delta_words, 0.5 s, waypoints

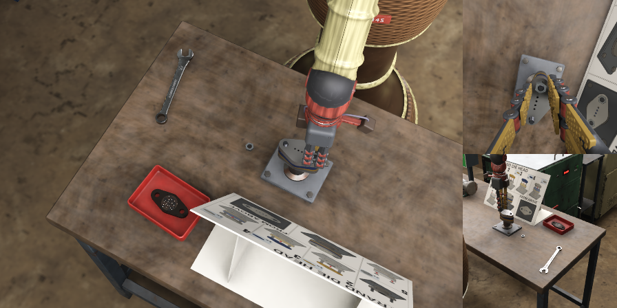R 144 1224 564, 0 100 0, -21 0 -98, 26. Camera 1356, -2 91 42, 100 2 0

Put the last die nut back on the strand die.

R left 8 up 24 away 4 ccw 35
